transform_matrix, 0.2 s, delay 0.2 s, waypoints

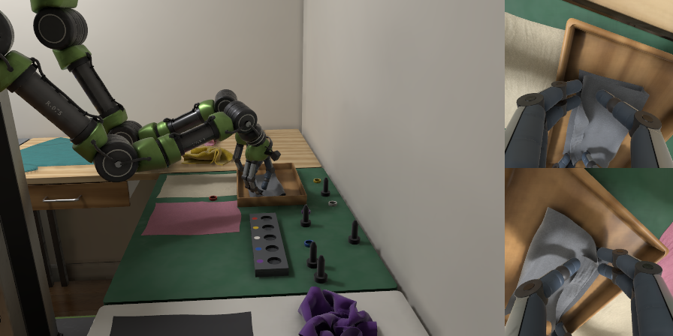R 657 42 33, 0 0 -100, -74 -67 0, 22, tips 0 -20 146, 12 19 147, -12 18 147. L 635 193 39, 0 0 -100, 98 20 0, 18, tips 0 18 145, 12 -17 146, -12 -17 147. Base. Camera 589 -1149 509, 4 94 -33, 100 -5 -2
right matrix: 0.674 -0.739 0.000 0.657 -0.739 -0.674 -0.005 0.042 0.003 0.003 -1.000 0.033; gripper: 0.022; thumb: 0.000 -0.020 0.146; index: 0.012 0.019 0.147; middle: -0.012 0.018 0.147
left matrix: -0.203 0.979 0.002 0.635 0.979 0.203 -0.001 0.193 -0.001 0.002 -1.000 0.039; gripper: 0.018; thumb: 0.000 0.018 0.145; index: 0.012 -0.017 0.146; middle: -0.012 -0.017 0.147
base: 0.000 0.000 0.000

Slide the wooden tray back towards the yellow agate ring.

right matrix: 0.674 -0.738 0.008 0.642 -0.738 -0.674 0.002 0.043 0.004 -0.007 -1.000 0.043; gripper: 0.021; middle: -0.012 0.019 0.147
left matrix: -0.203 0.979 0.001 0.625 0.979 0.203 -0.001 0.193 -0.001 0.001 -1.000 0.054; gripper: 0.017; thumb: 0.000 0.017 0.145; middle: -0.012 -0.017 0.146
